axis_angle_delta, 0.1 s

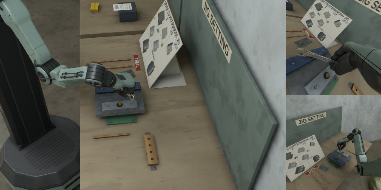R 581 199 118, -11 10 -99, 24 97 7, 0, tips 21 54 145, 30 63 149, 7 60 147, -14 52 67. Base. Camera 1446 -551 1223, -50 51 -70, 71 70 0

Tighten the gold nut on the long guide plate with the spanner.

position: -1.7 -0.5 -0.4; rotation: -0.04 0.08 -1.00 5.5; thumb: 0.1 1.4 -0.6; index: -0.2 -0.9 -0.4; middle: 0.0 -0.5 -0.3; ring: 0.0 0.0 0.0
